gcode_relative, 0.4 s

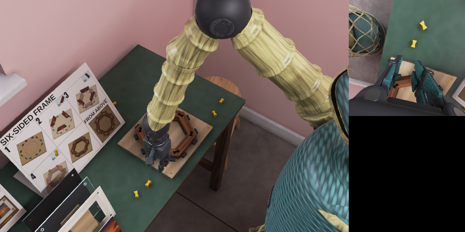R 582 -100 89, 0 0 -100, 97 -24 0, 32. Base. Camera 291 537 1314, 20 -56 -81, -94 -34 0

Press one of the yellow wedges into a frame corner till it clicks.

G91 G1 X16.8 Y46.1 Z-25.8 A0.0 B0.2 C0.8 S32.3
